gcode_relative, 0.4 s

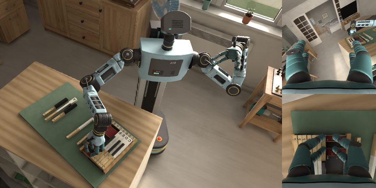R 574 -420 72, 26 -25 -93, -69 -72 0, 16, tips 19 -16 131, 19 16 131, -19 16 131, -19 -16 131. L 279 258 440, 74 -67 -8, -63 -65 -42, 112, tips 19 66 131, 19 -66 131, -19 -66 131, -19 66 131. Base. Camera 1109 -341 1184, -63 14 -76, 8 99 12

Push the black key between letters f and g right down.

T1 G91 G1 X-5.9 Y-3.6 Z18.8 A-1.1 B-1.4 C0.0 S15.7
